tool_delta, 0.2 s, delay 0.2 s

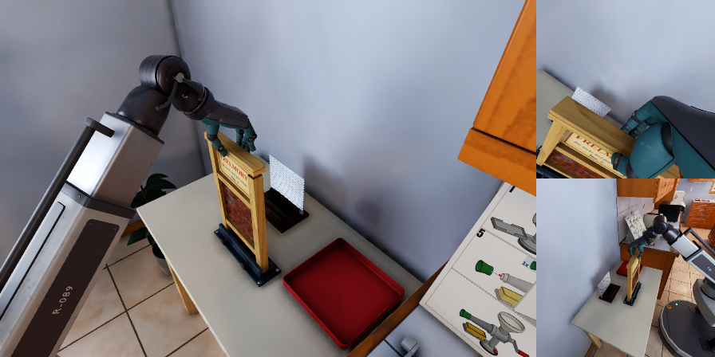R -100 417 604, -1 100 -1, 85 1 53, 26, tips 15 30 122, 21 70 123, 4 72 124, -12 73 119, -28 81 107. Base. Camera 798, -2 64 76, 100 4 0

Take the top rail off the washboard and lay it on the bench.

R500501498500500501485t509550465i500481495m501474490r500491498l501495500 B500500500
